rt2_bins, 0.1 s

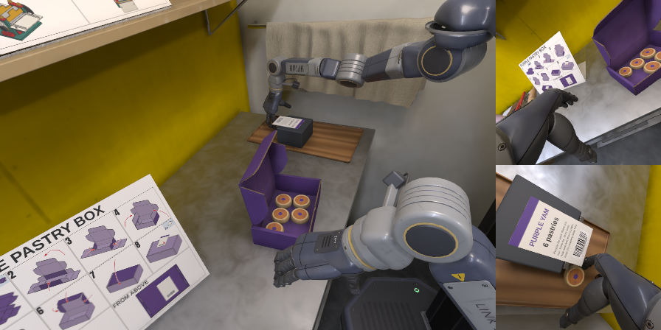R 482 -636 51, -30 -45 -84, 63 57 -53, 96, tips 15 -12 123, 24 106 124, 7 106 126, -10 40 66, -21 39 60. L 416 217 194, 0 0 -100, -95 32 0, 96, tips 15 12 123, 21 -106 124, 4 -106 125, -13 -107 122, -28 -104 102. Base. Camera 459 470 640, 15 -78 -61, -99 -9 -12

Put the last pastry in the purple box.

0 127 126 128 128 128 128 0 128 128 128 128 128 128 128 128 128 128 128 128 128 128 128 128 128 128 128 128 128 0 128 128 128 128 128 128 128 128 128 128 128 128 128 128 128 128 128 128
